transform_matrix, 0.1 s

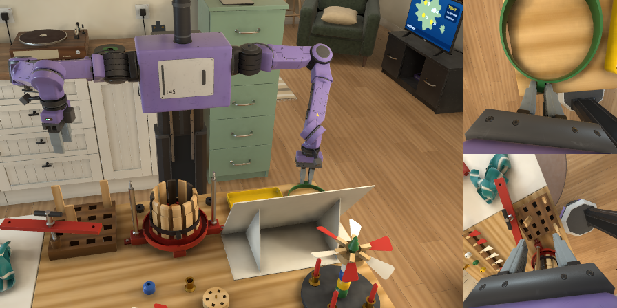R 423 -410 333, 0 0 -100, -96 28 0, 52. L 351 421 16, 10 -3 -99, -27 -96 0, 18. Base. Camera 1557 -207 1019, -80 22 -56, 24 97 3
right matrix: -0.276 -0.961 0.000 0.423 -0.961 0.276 -0.002 -0.410 0.002 -0.001 -1.000 0.333; gripper: 0.052
left matrix: 0.956 -0.273 0.104 0.351 -0.272 -0.962 -0.028 0.421 0.108 -0.001 -0.994 0.016; gripper: 0.018
base: 0.000 0.000 0.000

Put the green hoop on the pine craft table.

right matrix: -0.276 -0.961 0.000 0.422 -0.961 0.276 -0.001 -0.410 0.001 0.000 -1.000 0.333
left matrix: 0.956 -0.273 0.104 0.352 -0.272 -0.962 -0.028 0.421 0.108 -0.001 -0.994 0.016; gripper: 0.028
